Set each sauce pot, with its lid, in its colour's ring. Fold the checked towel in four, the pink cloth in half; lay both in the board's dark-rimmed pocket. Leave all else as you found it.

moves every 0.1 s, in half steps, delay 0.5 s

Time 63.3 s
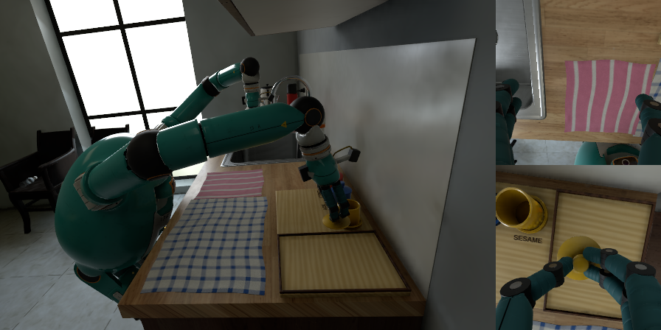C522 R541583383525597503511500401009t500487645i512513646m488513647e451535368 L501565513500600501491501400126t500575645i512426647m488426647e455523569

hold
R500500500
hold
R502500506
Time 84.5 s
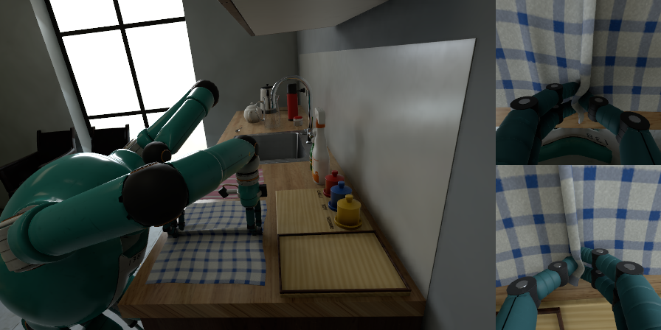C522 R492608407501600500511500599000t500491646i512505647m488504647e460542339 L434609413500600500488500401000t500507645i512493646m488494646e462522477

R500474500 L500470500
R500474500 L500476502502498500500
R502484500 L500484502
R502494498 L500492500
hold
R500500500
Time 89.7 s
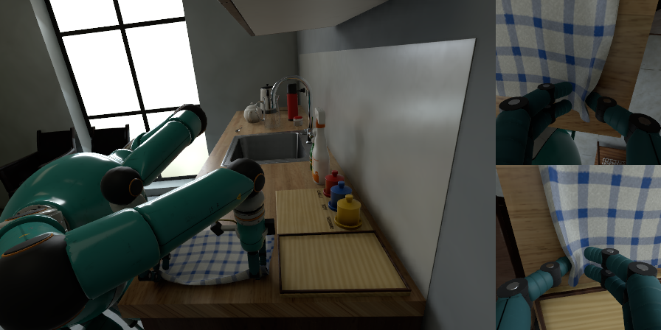C522 R493605366501599514508486599016t500482645i512516646m488516646e441546304 L435605370502599513492513401017t500518645i512484646m488484646e456534433

R497504478496500500500 L499504478498502502500
R497502470496500500500 L497500470496502502500
R497486472496500502500 L497486472494500502500
R497468478494502502500 L499470482494502500500
R496456488492512502500 L506456506492510500500
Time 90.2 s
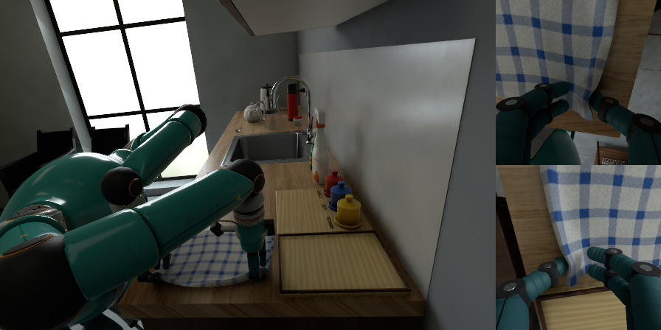C522 R492605365501599513508487599020t500481646i512518646m488518646e440547304 L435605370502599513492513401020t500519645i512482647m488482646e455534433

R492452492492524504500t500496500i500505500m500505500 L511450530490522500500t500504500i500496500m500496500
R486458491492538506500t500491500i500509500m500509500 L520458559490538500500t500509500i500491500m500491500
R480468489492550506500e490474504 L527470575490552500500
R474480491494558508500 L533482581492560500500
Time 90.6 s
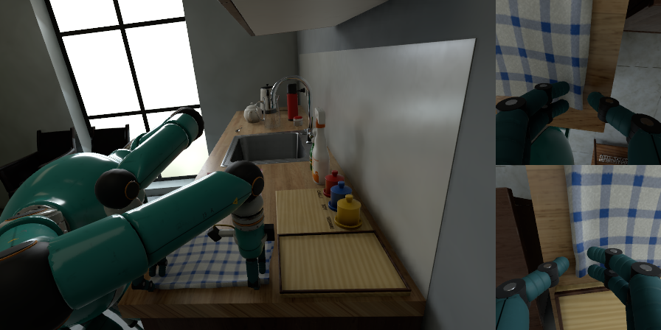C522 R492604359500599510508490599020t500481646i512518646m488518646e438547302 L435604364500599510491510401020t500519645i512482647m488482646e454535430

R468488495498562508500 L537488579494562498500
R464496499502562506500 L541494574496560498500e531514587
R460498505502562504500 L545498570498562498500e525516585
R458498510504562504500 L548500564498562498500e523528579
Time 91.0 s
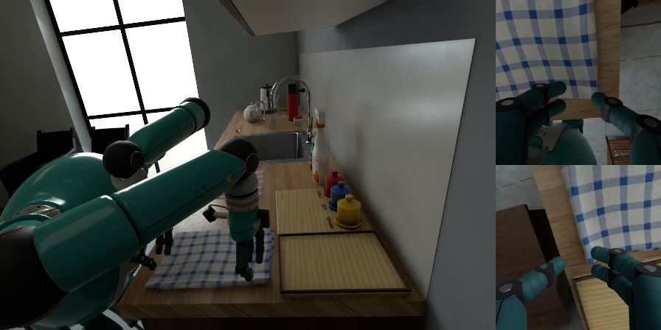C522 R489594357499600504530496595032t500475646i512524646m488524646e437542302 L438594372502600502470503405031t500525645i512477647m488477646e458531440

R455500516504562502500 L550500558496562498500e519534573
R455500524504562502500 L550502550496562498500e513530571
R455500530506562504500 L550500544496562498500e510532558
R457500532506560502500 L547500538496560498500e508534550
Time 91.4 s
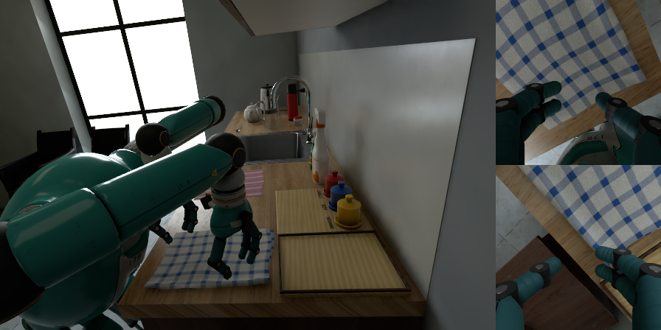C522 R482592356496600504570500571038t500472646i512527646m488527646e433539301 L447592389503600496430499429038t500528645i512473647m488473647e467533461

R461500535506556502500 L545500532496556500500e504528542
R471500529504542502500 L533500521498542500500
R481500517502526500500 L520500513498526498500
R492498508502512500500 L510500506500514498500
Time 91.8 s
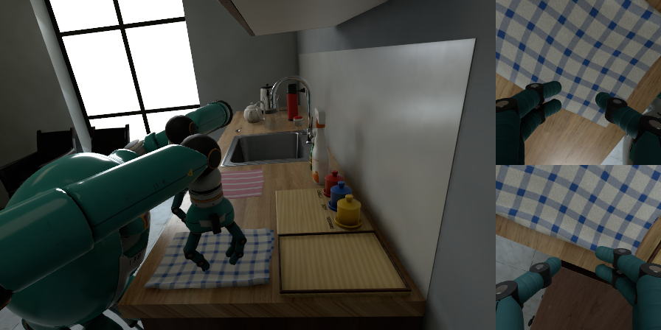C522 R472592361498600508595500532038t500472646i512527646m488527646e428537297 L458592401502600491405499469038t500528645i512473647m488473647e471539478

R498500502 L504502502500504500500
hold
R500500500500500500500
R500500500
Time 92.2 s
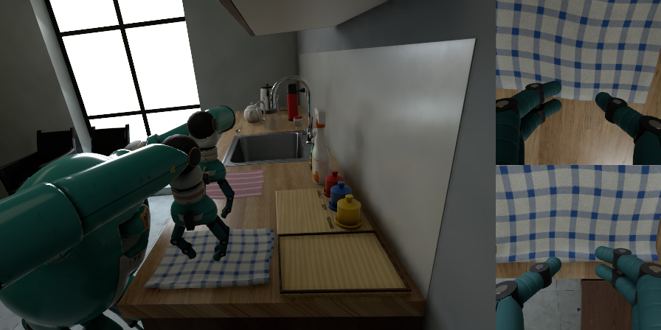C522 R465592367500599511600500496038t500472646i512527646m488527646e426536297 L466592407499599488400499505038t500528645i512473647m488473647e472545487

hold
R502508498498500500500 L500508498502500500500
R502520496496502500500 L502518498506502500500
R502534494492502502500 L506534498510502498500
R502546492488504502500e516500509 L508544498510502498500
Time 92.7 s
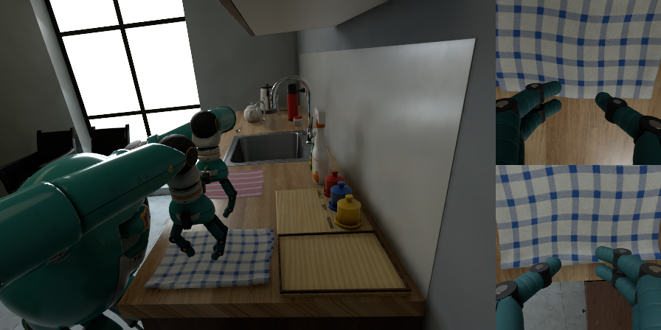C522 R464592368501599512600500492038t500472646i512527646m488527646e425536297 L467592408499599488400500508038t500528645i512473647m488473647e472546488

R502550492490504500500 L508548500510502498500
R502544494492502500500 L506544500510502498500
R500538496494502500500 L504538500
R500528498 L502528500502502500500
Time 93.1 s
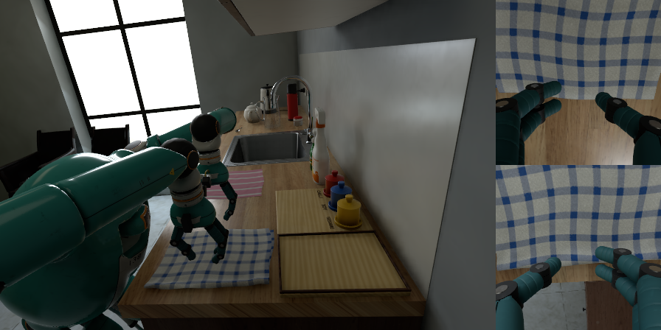C522 R464595367501600510600500491038t500472646i512527646m488527646e426536297 L468595407499600491400500509038t500528645i512473647m488473647e473547487

R500518500 L500518500
R500512500 L498512500
hold
hold
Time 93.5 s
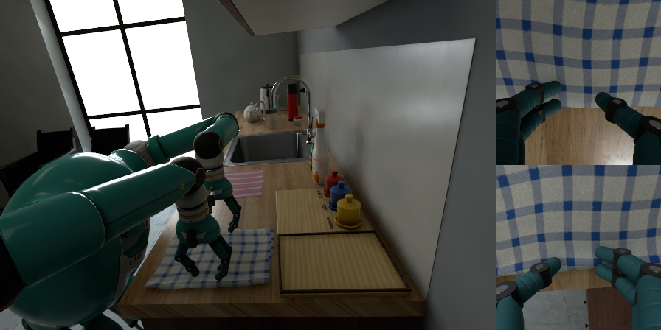C522 R465605366500600502599500489038t500472646i512527646m488527646e429537299 L469605407500600498401500511038t500528645i512473647m488473647e474551483

hold
Rm500500501 L502504500
Rt500504500i500497500m500497500 Lt500496500i500504500m500504500
Ri500496500m500496500 Li500505500
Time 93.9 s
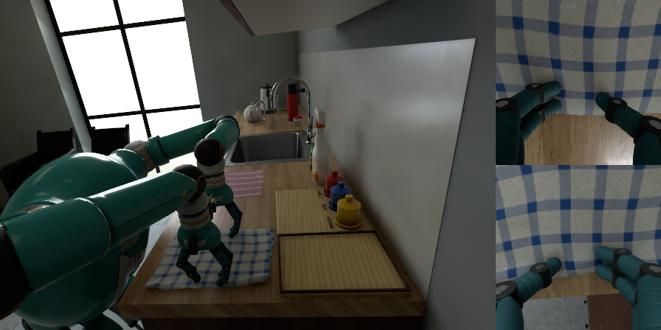C522 R465608365501600502599499489038t500472645i512527646m488527646e431539299 L469608407500600499401500511038t500528645i512473647m488473646e475553483

Rt500504500i500496500m500496500 L500504500t500495500i500505500m500504500
Rt500504500i500496500m500496500 Lt500495500i500505500m500504500
Rt500504500i500496500m500496500 Lt500495500i500505500m500504500
Rt500504500i500496500m500496500 Lt500495500i500505500
Rt500504500i500496500m500496500 Lt500495500i500505500m500503501
Rt500504500i500496500m500496500 Lt500495500i500505500m500503501
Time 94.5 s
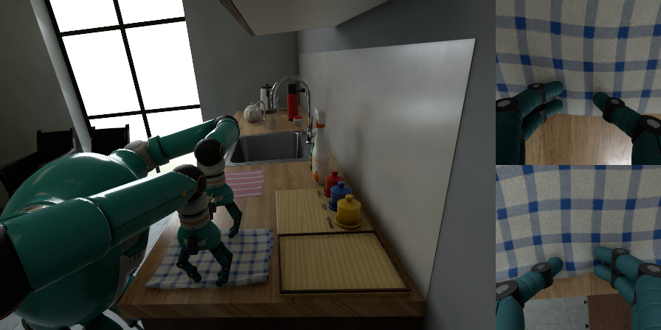C522 R465608366501600502599499489033t500474645i512524646m488525646e431539299 L469608407500600499401500511032t500525645i512476647m488475646e475553483

Rt500504501i500496501m500496501 Lt500495500i500505500m500504500
Rt500504501i500496501 Lt500495500i500505500m500504500
Rt500504500i500495500m500496500 Lt500495500i500505500m500504500
Rt500505500i500494500m500495500 Lt500495500i500505500m500504501
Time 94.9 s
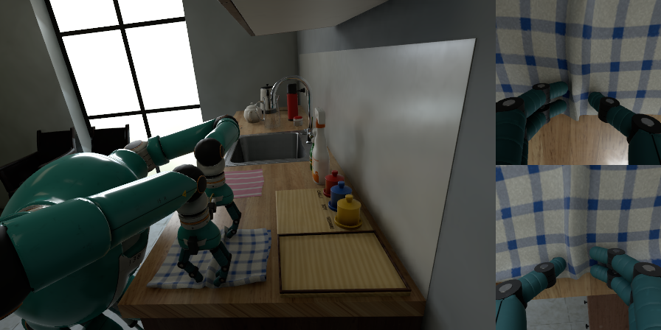C522 R465608366501600502599500489025t500478645i512520646m488521646e431539299 L469608407500600498401500511022t500519645i512481646m488479646e475553483

Rt500505500i500494500m500495500 Lt500495500i500505500m500504501
Rt500504500i500495500m500495500 Lt500495500i500505500m500504500
Rt500505500i500494500m500495500 L500506500t500494500i500506500m500505500
Rt500505500i500494500m500495500 Lt500498499i500502499m500505500
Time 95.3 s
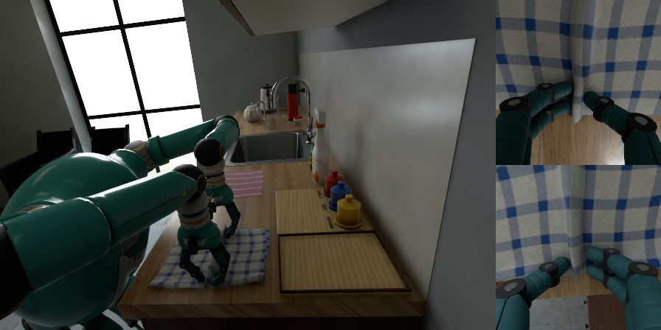C522 R465608366501600502599499489017t500482646i512516647m488517647e431539299 L469608407500600498401500511012t500514646i512485647m488484646e475553483

Rt500505500i500494500m500495500 Lm500505500
Rt500500499i500493499m500494500 Lm500506500
Ri500498499m500494500 Lm500506499
Rt500500499m500493499 Lm500501499
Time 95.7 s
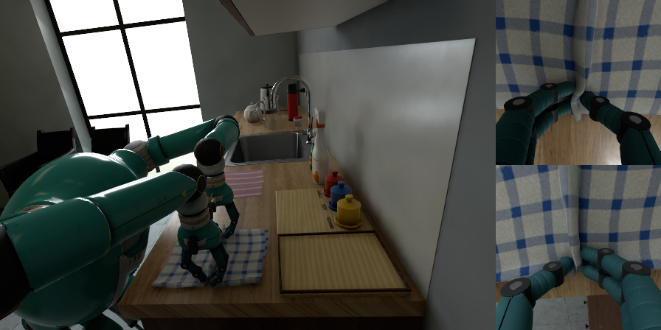C522 R465608366501600502599499489007t500487645i512510647m488511647e431539299 L469608407500600498401500511005t500510646i512487648m488488647e475553483

Ri500497499m500498499 Lt500494497i500505498m500503498
Rt500506498i500494498m500496498 Lt500490496i500508497m500506497
Rt500509497i500491497m500493497 Lt500488495i500510497m500508497
Rt500512496i500490496m500491496 Li500510496
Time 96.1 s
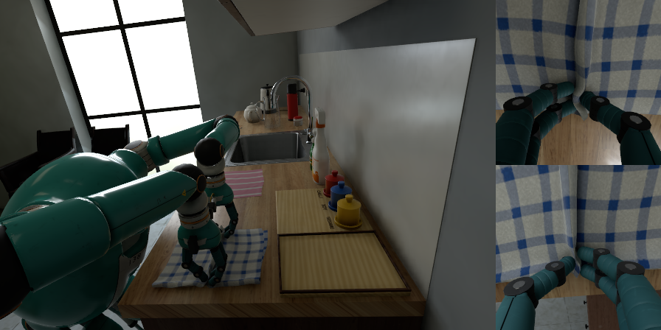C522 R465608366501600502599499489003t500487646i512506648m488508647e430539299 L469608407500600498401500511003t500510646i512487647m488493647e475553483

hold
hold
Rt500511495
hold
R500504498 L502502500
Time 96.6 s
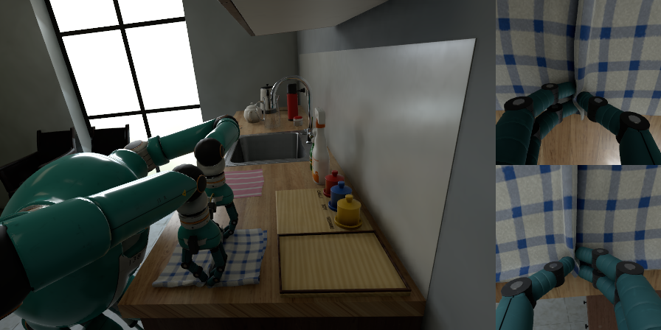C522 R465608366501600502599499489001t500487645i512505647m488506647e431539299 L469608407500600498401500511000t500506644i512489646m488493646e475553483

R500498496500500502500 L502496502
R500488496 L502486502i500507497
R500476498498500502500 L502474502
R498474498i500491496 L502472502500498500500
R498480498 L500480502
R500488498 L500488500
hold
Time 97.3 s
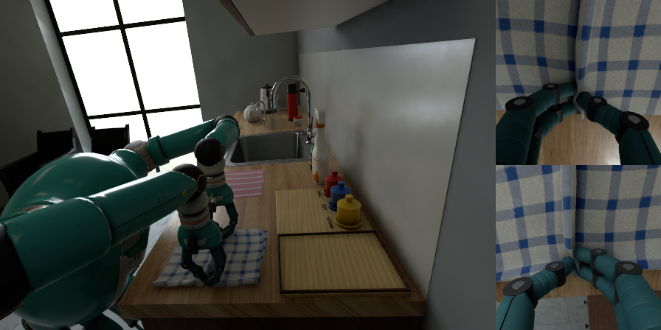C522 R465608366501600502599500489000t500489645i512504647m488505647e431539299 L469608407500600499401500511000t500506644i512490646m488493646e475553483

hold
hold
R502486498500498500500 L500486500
R504466498 L500466496500498500500
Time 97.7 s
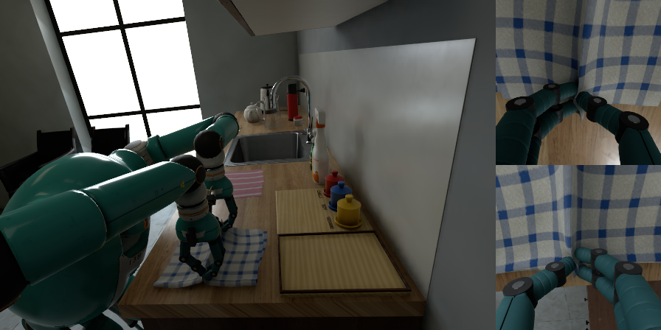C522 R465603365500600501599500489000t500489645i512504647m488504646e430537299 L469603408500600499401500511000t500506644i512491646m488493646e474550483

R506438494500496500500 L500438492500496500500
R512416490502492500500e486472505 L499418486500494500500e485454483
R521406485502486500500 L501406478498488500500e483444475
R529408479500480500500 L503408472498482500500
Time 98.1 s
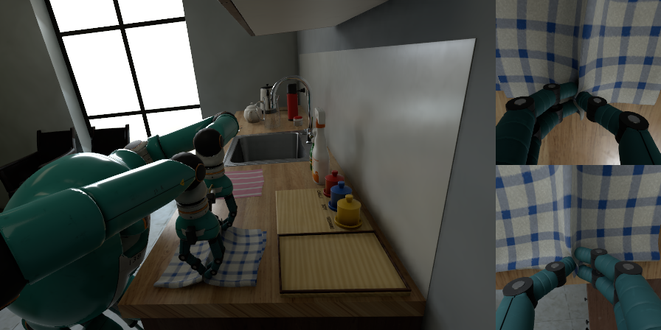C522 R465602365500600501599500489000t500489645i512504647m488504646e430537299 L469602407500600499401500510000t500506644i512491646m488493646e474550483

R541422476498474500500 L503422468496474500500
R551440474496468500500 L505440464494466500500
R559462480494460498500 L505462464490460502500
R565480484494454496500 L503480466486454499500
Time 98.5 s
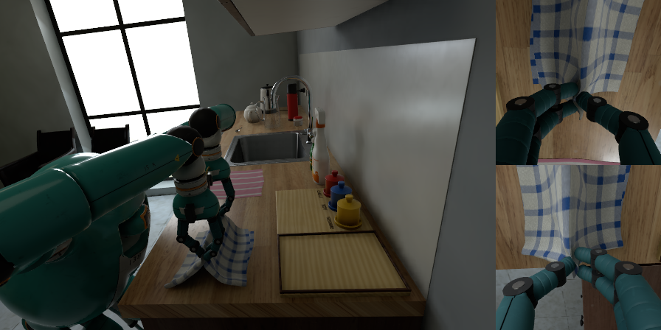C522 R467587364500600502600500494000t500489645i512504647m488504646e427533299 L470587405500600498400500506000t500506644i512492645m488493646e472543480

R569490485492450498500t500510496 L503490464482450499500
R569494483492450496500e531500529 L505492460482450499500
R569496477492452494500e523500523 L512494450480452501500e494490488
R569498469490454492500 L516498437478452503500e495494480
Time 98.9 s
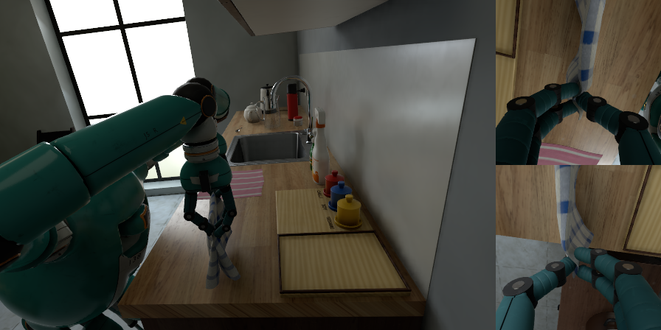C522 R476571358499600501599500516000t500489645i512504647m488504646e428530302 L470571398500600495401500484000t500506644i512493645m488493646e469534473

R569500463490454490500 L525500425476454505500e497500466
R570502459490454490500 L531502417476454505500
R572502457490454488500 L531500411474454505500
R572504455490456488500 L533504411474454505500
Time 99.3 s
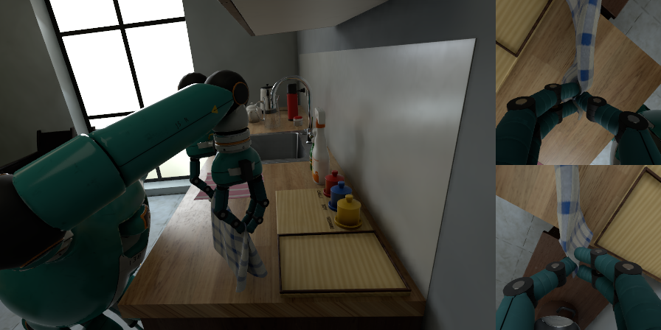C522 R492569354502600496586500551000t500489645i512504647m488504646e436530308 L472569389504598483414495449000t500506644i512493645m488493646e467531471

R572506457488458488500 L539508413474456505500
R576512461488460490500 L547514418474458503500
R577520465488464490500e525512523 L557522422476462499500
R579528467486466489500e527512527 L565526426476464497500
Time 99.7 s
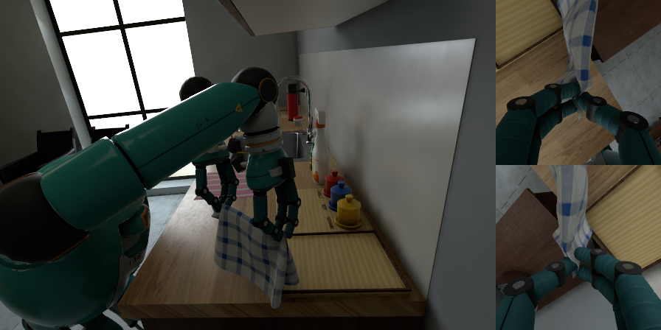C522 R507568346511599492564499577000t500490645i512504647m488504646e440532312 L477569371509594468438481424000t500506644i512493645m488493646e466531464

R579530471486468491500 L567532432478466497500
R581536479488472494500 L568538440482468497500
R576546497490478496500 L565548464488476498500
R570552515494482500500 L560554492496484500500
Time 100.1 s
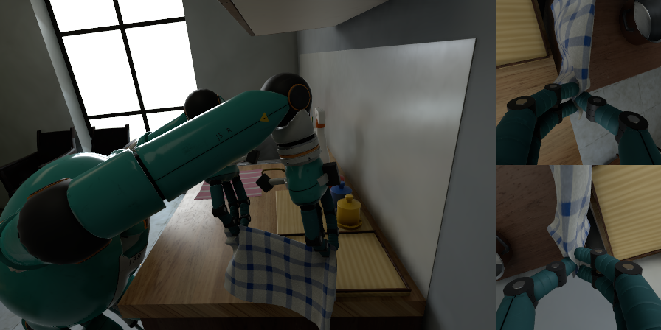C522 R524571336521597490537502593000t500490645i512504647m488504646e445535315 L487571352519587455466463414000t500506644i512493645m488493646e465534452

R555550540498488500500 L547552526504490500500
R538546563502494500500 L534548553510496500500
R523534577 L519536573514498501500
R513528587504500498500 L511528584518500499500
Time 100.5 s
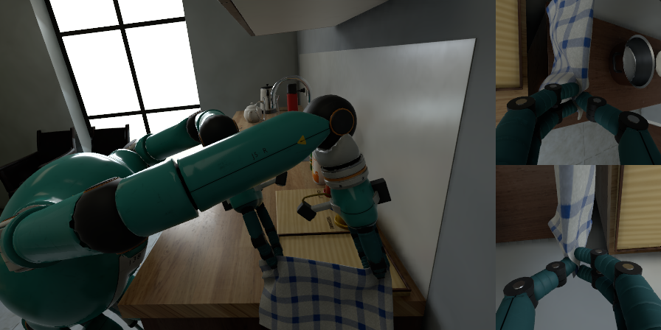C522 R542578331528595488515508598000t500490645i512504647m488504646e453540323 L501578338531581450487451414000t500506644i512493645m488493646e462540440

R507526586506500498500 L507526586520500499500
R505526582508500498500 L505528582520500499500
R505526578508500498500 L505528578520500499500m500509496
R505528574508500500500 L503526572518500501500
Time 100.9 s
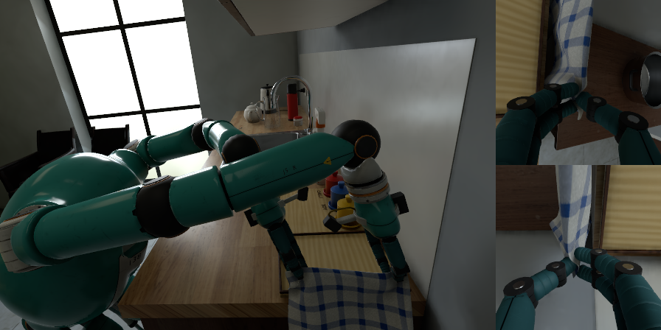C522 R552589341528595490508508599000t500490645i512504647m488504646e462548341 L511589345534583455493455411000t500506644i512493645m488493646e465546440

R505526568510500500500 L504524566516500501500
R506522560510500498500 L504520560516500499500e503490532
R504518550510500498500 L504518550516500499500e499488524
R502516544508498498500 L502516542514500501500
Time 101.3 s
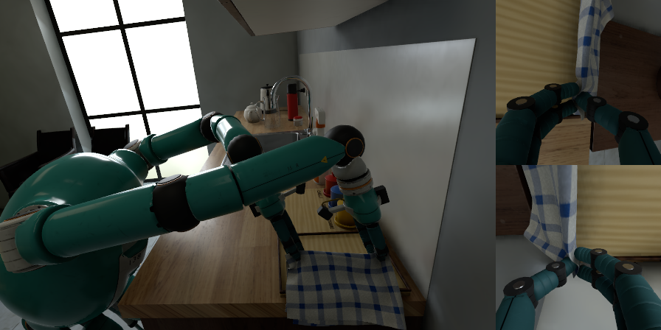C522 R554595360529596494508504600000t500490645i512504647m488504646e464551348 L513595364535588467493468406000t500506644i512493645m488493646e470545453

R503512532506498498500 L501512532510500500500
R503508522504500500500 L499508520
R502504510 L502502510502500500500
hold
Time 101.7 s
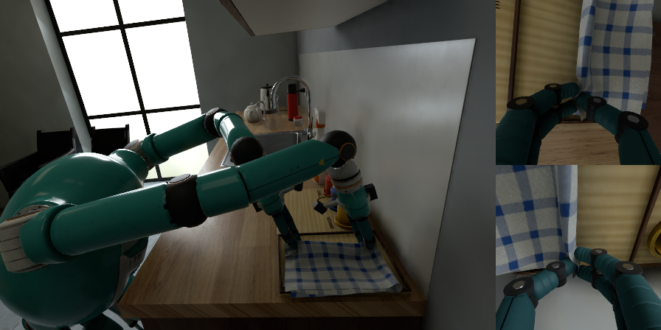C522 R555600375529596500508497600000t500490645i512504647m488504646e466555356 L514600378536591478492480402000t500506644i512492645m488493646e471543462

hold
hold
hold
Rt500506497i500496497m500497498 Lt500497498i500502499m500504498
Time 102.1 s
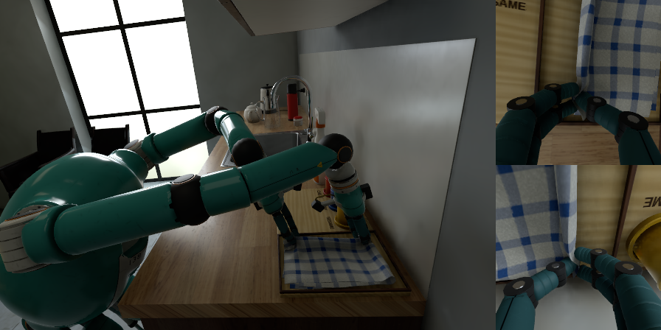C522 R555602381529595504508493599000t500490645i512504647m488504646e466557360 L514603384536592483492485401000t500506644i512492645m488493646e471543465

Rt500499499i500505499m500505499 Lt500505500i500496500m500497499
Rt500494501i500511500m500511501 Lt500510501i500492501m500492500
Rt500493501i500512500m500511501 Lt500511502i500492502m500491501
Rt500494501 Lt500507501i500495501
Ri500504500
Rt500499500m500501500 Lm500499500
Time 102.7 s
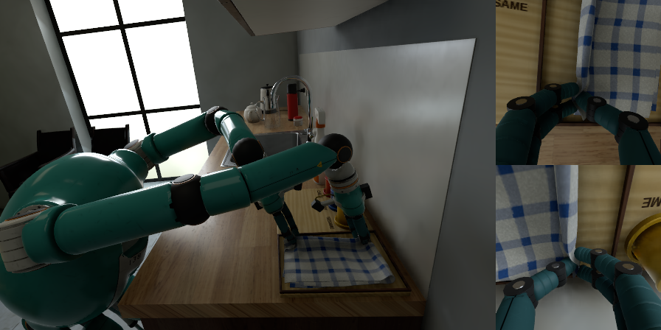C522 R555602381530595504508493599000t500490645i512504647m488504646e466557361 L515602385536592484492486401000t500506644i512492645m488493646e472543466

R500500500502500500500 L500500502502500500500
R502500504508500500500 L500500506506500500500
R502498510516500499500 L500498510510500498500
R499494518526500499500e497496460 L499494518516500499500
